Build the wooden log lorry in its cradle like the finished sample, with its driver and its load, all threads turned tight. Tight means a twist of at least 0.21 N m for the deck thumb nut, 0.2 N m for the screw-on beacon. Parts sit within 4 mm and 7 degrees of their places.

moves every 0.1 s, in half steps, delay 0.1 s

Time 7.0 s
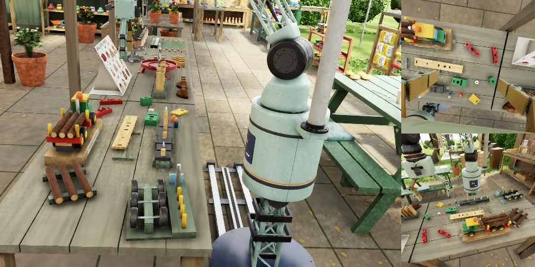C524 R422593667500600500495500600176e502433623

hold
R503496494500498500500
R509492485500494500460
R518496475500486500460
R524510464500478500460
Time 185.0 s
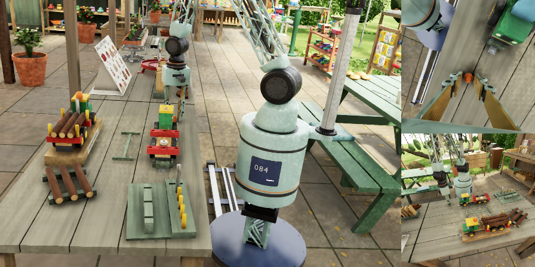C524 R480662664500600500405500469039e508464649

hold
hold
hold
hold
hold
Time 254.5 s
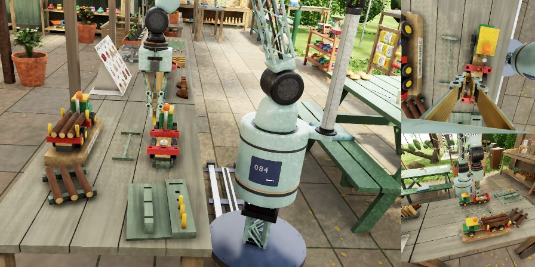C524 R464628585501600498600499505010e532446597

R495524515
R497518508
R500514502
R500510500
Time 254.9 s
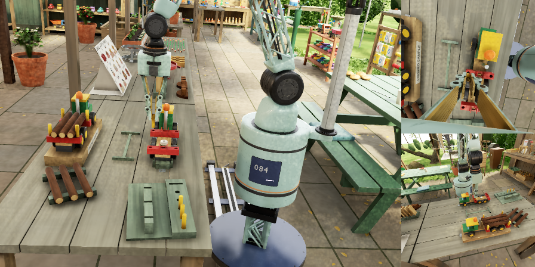C524 R463632588500600500600500505010e527448598

hold
hold
hold
R500508502
R500516502
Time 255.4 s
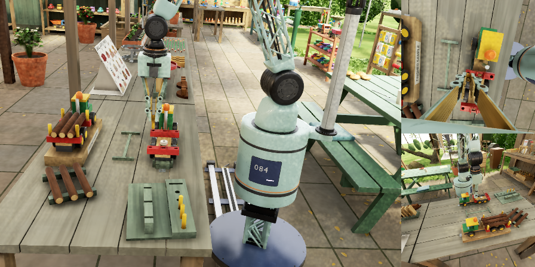C524 R463633588500600500600500505010e525449597

R500522500
R500522500
R500520500
R500514500
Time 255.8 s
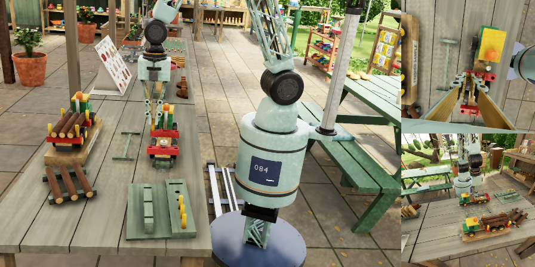C524 R463637588500600500600500505010e522451597

R500506500
hold
hold
R500500500500500500513
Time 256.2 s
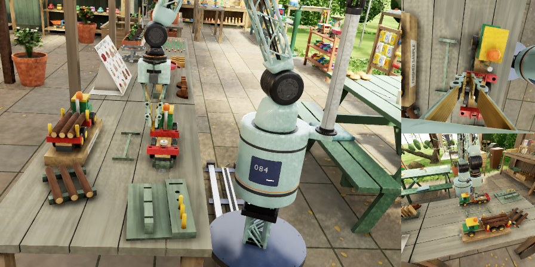C524 R463639588500600500600500505010e520451597

hold
hold
hold
R500498500
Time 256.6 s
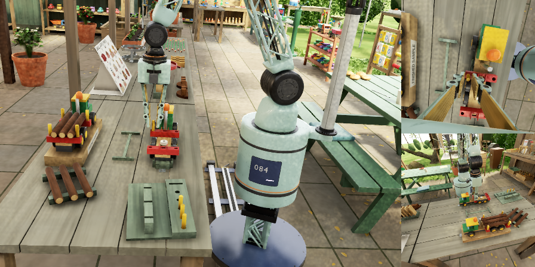C524 R463639588500600500600500505023e520451597

R500482500
R500464498500500500504
R505454493500504500500
R511454482500508500500
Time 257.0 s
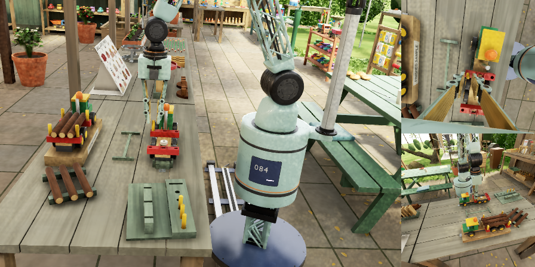C524 R464634587500600500600500505023e524450597

R527462458500514500500
R539476436500520500500
R540498434500522498500
R531514446498520498500
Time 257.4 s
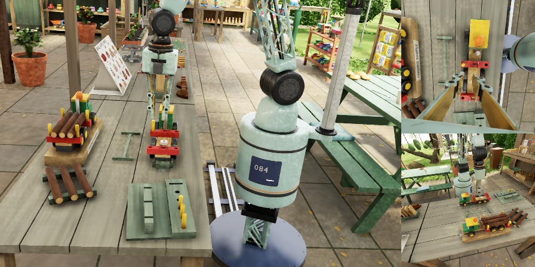C524 R470627577499600501600501492027e535446594

R520528465496512497500
R514530480496506497500
R506526491
R503520496
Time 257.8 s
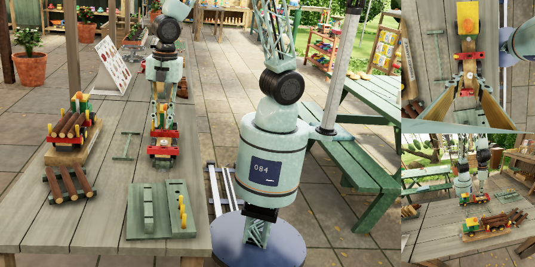C524 R474632571500600501599500484027e533447589

R500514500
R500510500
hold
hold
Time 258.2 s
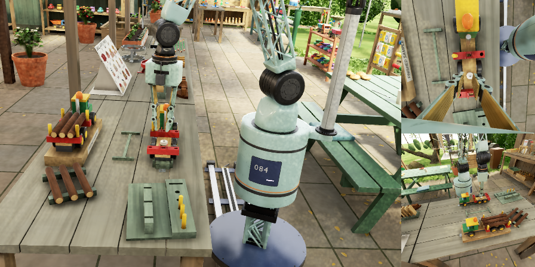C524 R474635570500600500599500484027e530448588

hold
B503501502
B511504509
B522509519
B534514528
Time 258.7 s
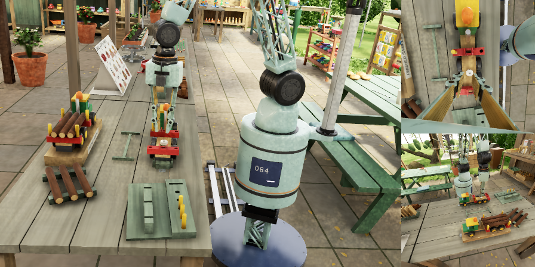C524 R475635565501600499599499486027e530448586

B544516535
B552517541
B556517545
B558516547
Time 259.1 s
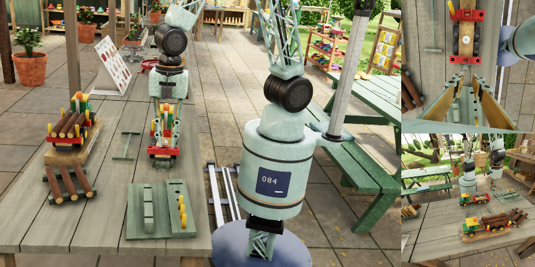C524 R482635531500600500600500497027e534448561

B558514546
B554511542
B547507536
B537504529
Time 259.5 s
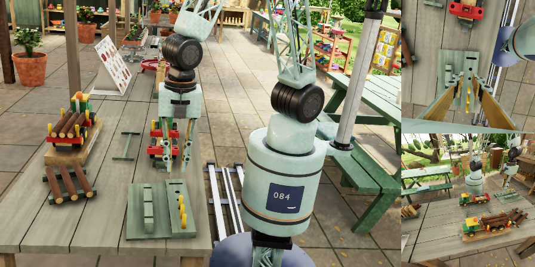C524 R492635491500600501599500511027e541448527

B526503521
R502500502 B514502511
hold
hold
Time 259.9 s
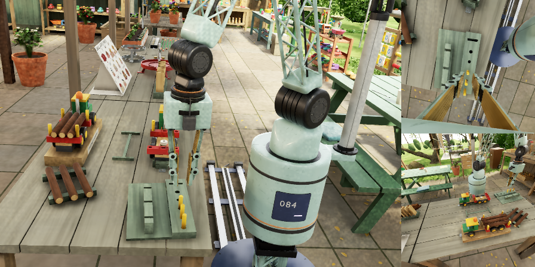C524 R497635476500600501599500516027e544448510

hold
hold
hold
R500514500
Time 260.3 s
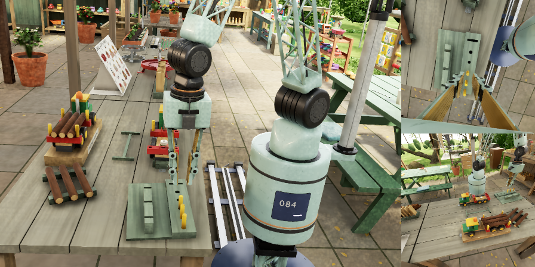C524 R497635477500600500599500516027e544448511

R500532500
R498550500
R498558500
R498554500
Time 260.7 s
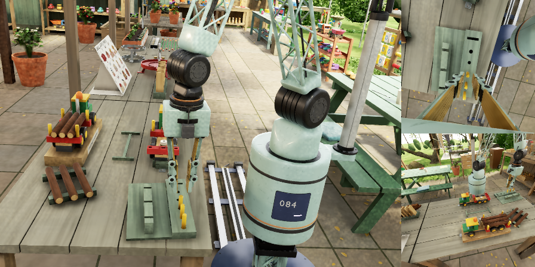C524 R497643477501600500599499516027e538451507

R500542500
R502528500
R500520500
R500508500
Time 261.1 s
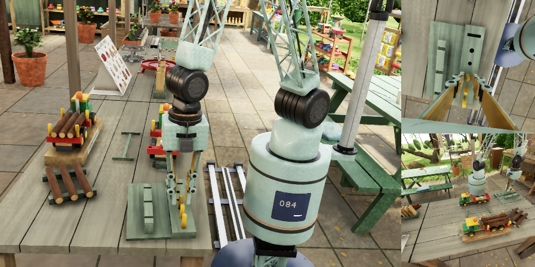C524 R497652477501600500599499516027e530457501

hold
hold
R500500500498502500472
hold
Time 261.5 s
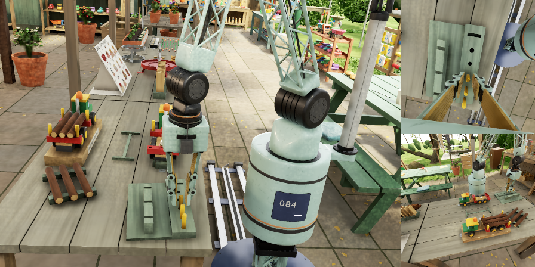C524 R497653477501600500599500515027e529457501

R500500500500500500500
hold
hold
hold
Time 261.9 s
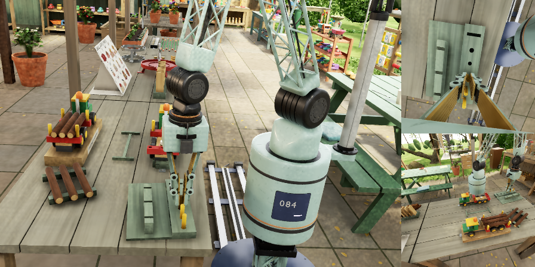C524 R497653477501600500599499515010e529457501

hold
hold
R500484500
R499468504
R499458518
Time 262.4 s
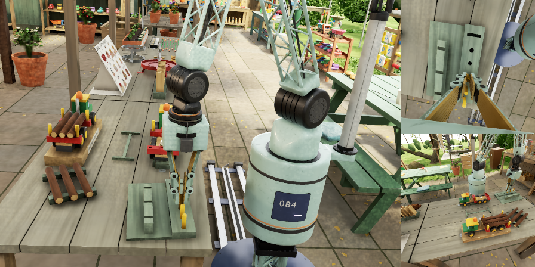C524 R497650477501600500599500515010e530456502

R496460536
R495466566500498500500
R493474590502496500500
R491478602502496500500
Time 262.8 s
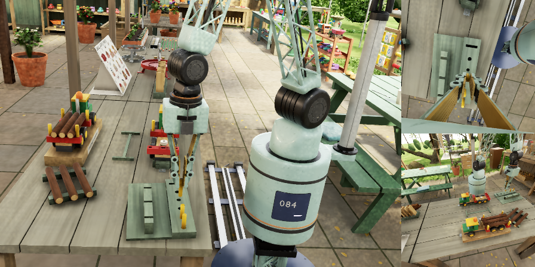C524 R495642490500600498599500517010e537449516

R490480606504496501500
R490482608506496499500
R492482606508496499500
R492482606508496499500
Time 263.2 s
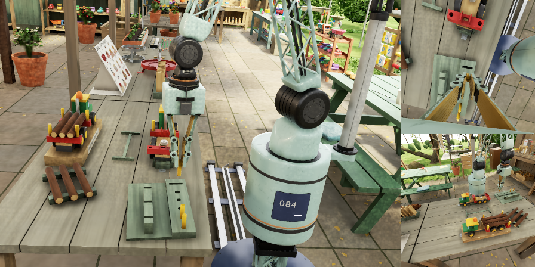C524 R493638510501600496598500519010e540447528

R492482606508496501500
R492480608506496501500
R492480608508494499500
R492482608508494499500
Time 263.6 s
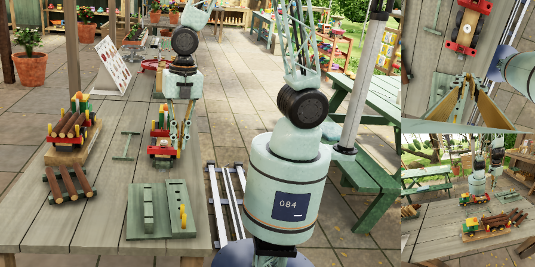C524 R491633536500600496597500524010e545443544

R492482606508496499500
R492482606508496499500
R490482606508496499500
R490482608508496499500
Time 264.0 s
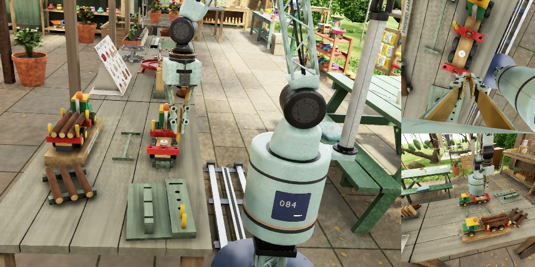C524 R489629556500600497596501527010e548443552

R492482606508496499500
R491484600508496499500
R493490590507496497500
R494502574
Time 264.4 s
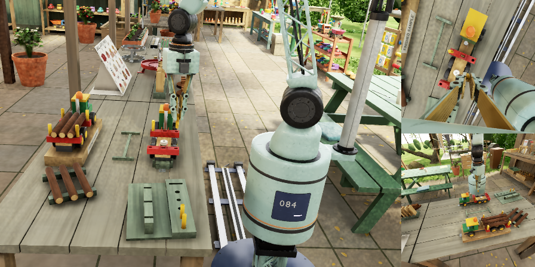C524 R487625578500600497596501530010e550442560

R495516556
R497526532
R498530512
R500526502
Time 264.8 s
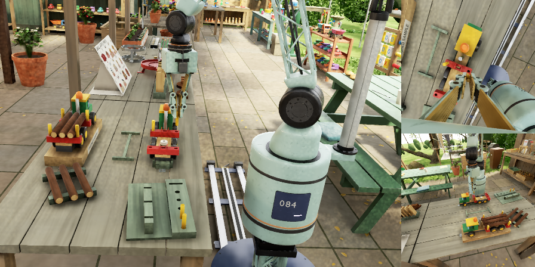C524 R487629588501600499595499530010e545444567

R500520500
R500514500
R500510500
hold
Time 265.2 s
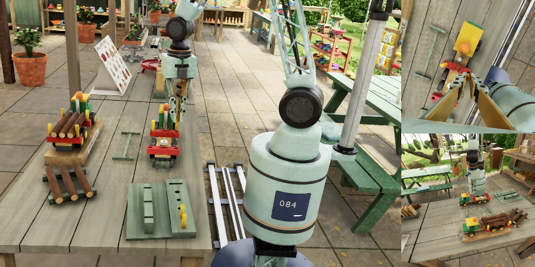C524 R486633589501600500595499530010e541446568

hold
hold
R499508504
R501516506502500500500
R501522504
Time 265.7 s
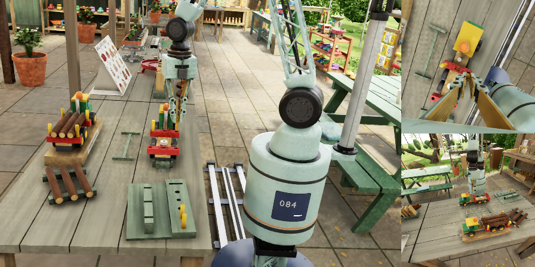C524 R487634589501600500595499530010e540446568

R500522502
R498520500
R498514500
R500508500
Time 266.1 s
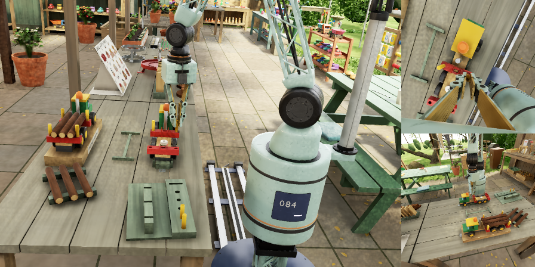C524 R487638589501600501595499530010e535448570

hold
hold
hold
hold
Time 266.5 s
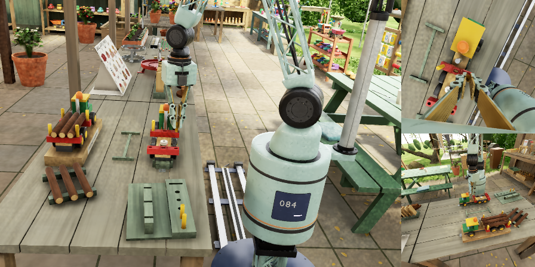C524 R487639589501600501595499530010e534449570

hold
R500500500500500500513
hold
hold
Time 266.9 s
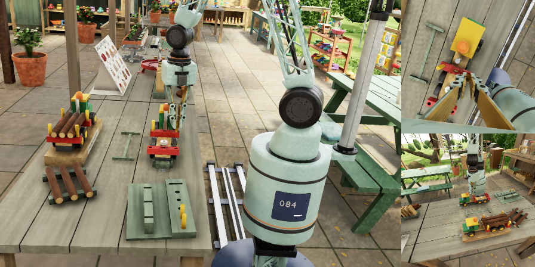C524 R487639589501600501595499530010e534449570

hold
hold
hold
R500494500
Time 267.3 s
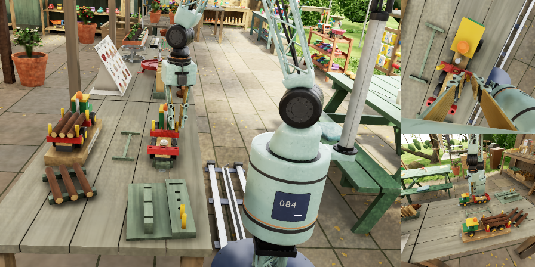C524 R487639589501600501595499530023e534449570

R500480500
R500464498
R499456492
R502460476500500500504
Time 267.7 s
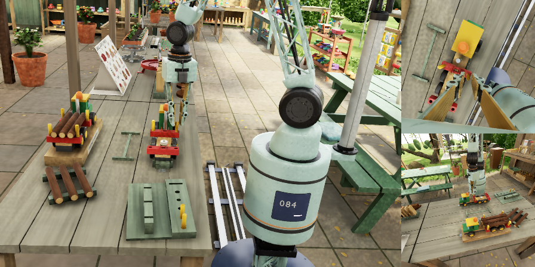C524 R487635589501600501595499530023e539447569

R505476448
R507490422500498500500
R508500404498496500500
R510506396
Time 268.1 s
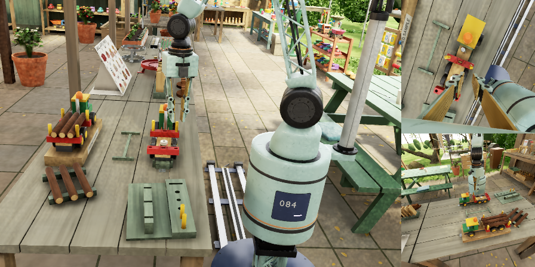C524 R487629579501600502595499530027e546444561

R510510392496496499500
R510508392
R512508393494496499500
R512510393
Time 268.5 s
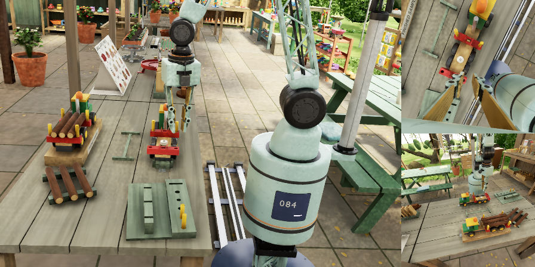C524 R490630556501600503595498533027e546443550

R510510392492498501500
R510508392492496501500
R512508394
R510510392492498499500
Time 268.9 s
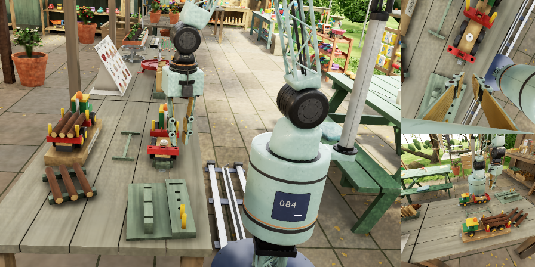C524 R492632533500600504594499535027e546443539

R510510392492496499500
R510508392
R512508393492496499500
R512510394
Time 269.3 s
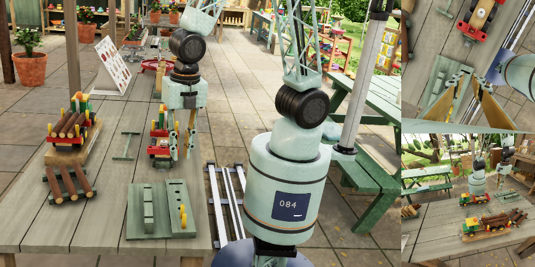C524 R494634510500600503593499537027e545445528

R510510392
R510508394494496499500
R511508398
R509508408492498499500
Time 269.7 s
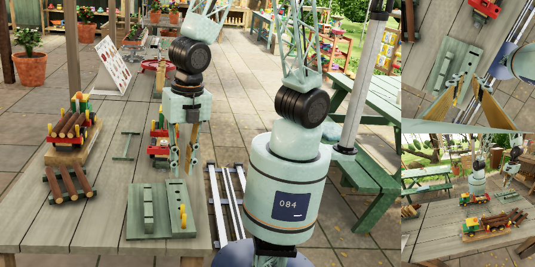C524 R496636487499600503592499539027e544447515

R507512424
R506514442
R503516458
R501516472
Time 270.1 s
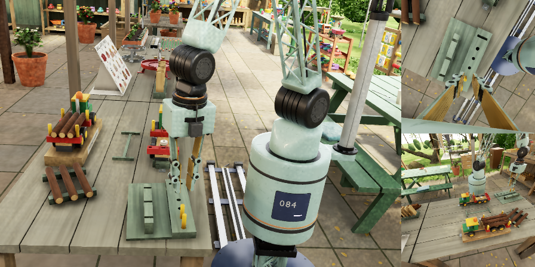C524 R498638470500600502592500540027e543450505

R501518484
R501514492
R501510496498498500500
R500508498
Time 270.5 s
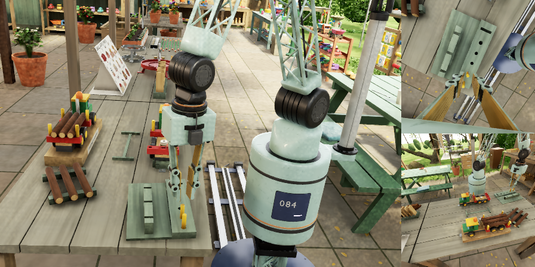C524 R498641466500600501592500540027e540452501

hold
hold
hold
hold
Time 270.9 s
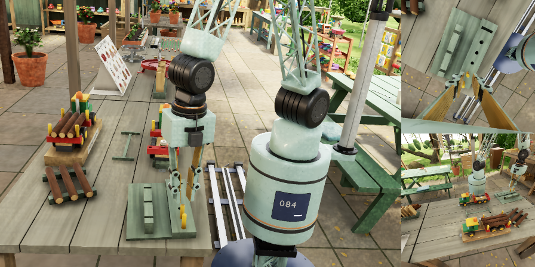C524 R498642466500600500591500540027e539453501

R500516500
R500532498
R500540498
R500538500
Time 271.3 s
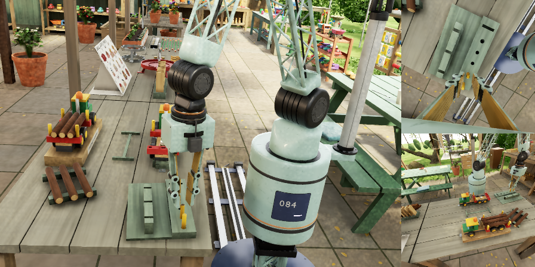C524 R498647465500600500591500540027e537454498

R500530500
R500520500
R502508500
R500504500
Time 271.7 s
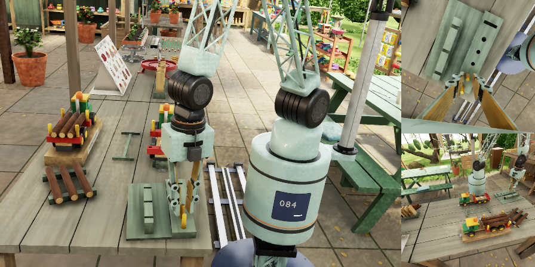C524 R499652465500600500591500540027e532458494

hold
R500500500498500500472
hold
hold
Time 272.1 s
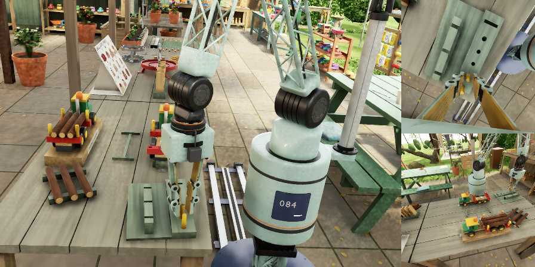C524 R499653465500600500591500540026e531458494

hold
hold
hold
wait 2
R500484500
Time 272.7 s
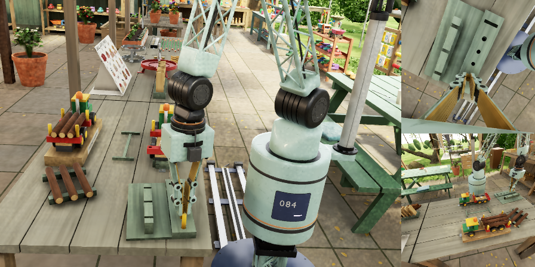C524 R499653465500600499591500540010e531458494

R498470502
R495460515
R486462532
R476466559500498500500
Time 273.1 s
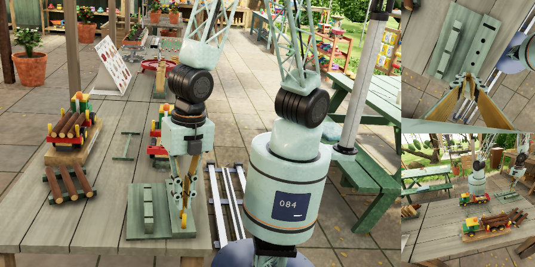C524 R498647467500600499591500541010e535455498

R466474579502496500500
R464480593502496500500
R461482597504496501500
R461482597506494501500
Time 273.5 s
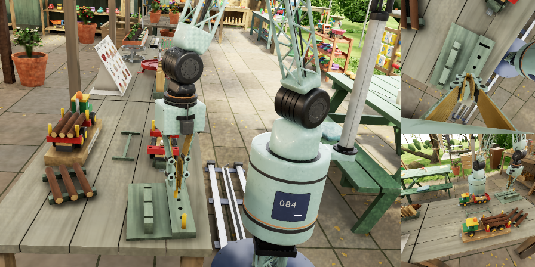C524 R492641482501600497590500543010e536451512

R461482597506494501500
R461482597506494501500
R461482597506494503500
R461484597508494503500
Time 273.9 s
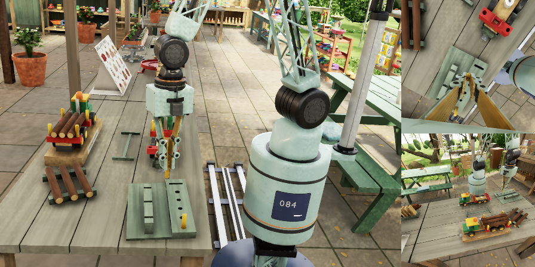C524 R483637503501600497588500547010e535449526

R461484597508494501500
R461484597506494501500
R463482597506496501500
R462484591506496501500
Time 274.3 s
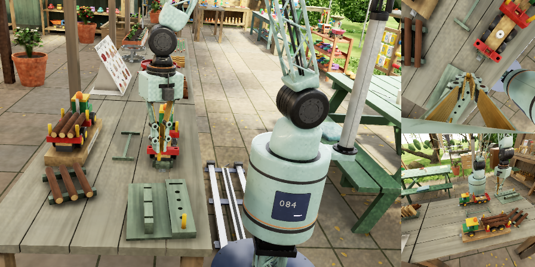C524 R475633524501600497586501551010e534448537

R466486579506494501500
R473492566
R479498553
R483506540
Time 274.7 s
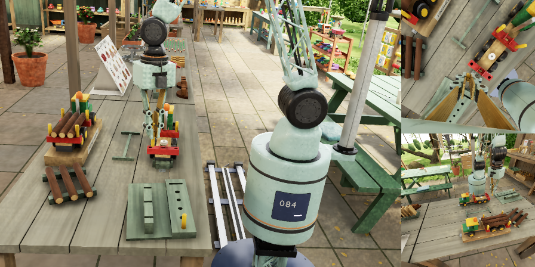C524 R468630542501600497584501554010e533448546

R487510528
R491512517
R494512509
R499510504
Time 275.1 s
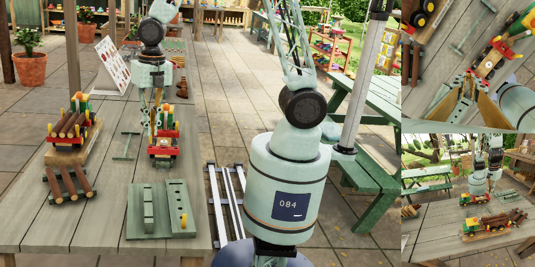C524 R465632549501600499584500554010e530449549

R500508502
hold
hold
R500500500
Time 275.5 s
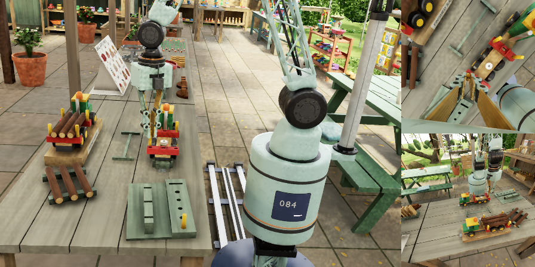C524 R465633549500600500584500554010e529450549

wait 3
R500508500
R500516500500500498500
R500522500
R502524500
R500520500
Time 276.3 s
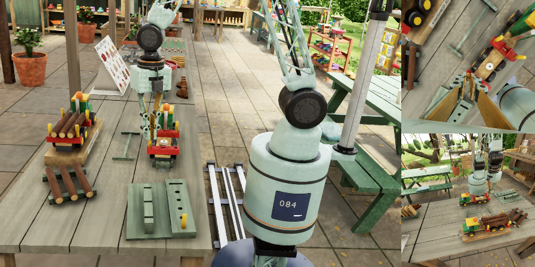C524 R465636549501600500584499554010e525451549

R500514500
hold
hold
hold
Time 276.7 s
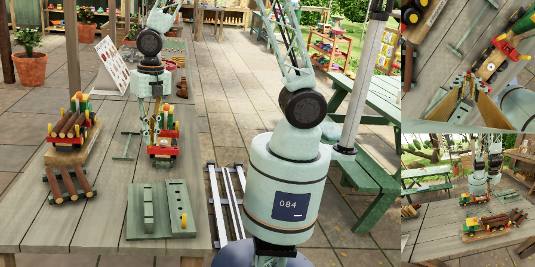C524 R465639549501600500584499554010e523452549

hold
R500502500500500500513
hold
hold
hold
